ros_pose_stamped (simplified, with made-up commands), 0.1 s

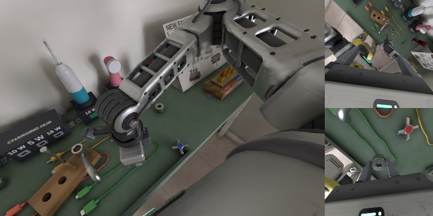R 270 -48 72, 0 -1 -100, 96 -26 0, 39. L 260 71 528, 0 0 -100, 68 -73 0, 110. Base. Head -30 50. Camera 106 -38 463, 55 -32 -77, -51 -86 0
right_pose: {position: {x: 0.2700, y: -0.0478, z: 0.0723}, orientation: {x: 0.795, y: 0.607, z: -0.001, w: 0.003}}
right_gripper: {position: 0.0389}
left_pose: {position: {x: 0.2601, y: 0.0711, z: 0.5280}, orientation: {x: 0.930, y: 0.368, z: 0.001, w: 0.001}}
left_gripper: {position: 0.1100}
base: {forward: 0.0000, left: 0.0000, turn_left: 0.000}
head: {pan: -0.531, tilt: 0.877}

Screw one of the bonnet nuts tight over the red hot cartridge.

right_pose: {position: {x: 0.2829, y: -0.0970, z: 0.0893}, orientation: {x: 0.748, y: 0.664, z: -0.006, w: 0.001}}
right_gripper: {position: 0.0289}
left_pose: {position: {x: 0.2602, y: 0.0702, z: 0.5280}, orientation: {x: 0.930, y: 0.368, z: 0.001, w: 0.001}}
base: {forward: -0.0001, left: 0.0000, turn_left: 0.000}
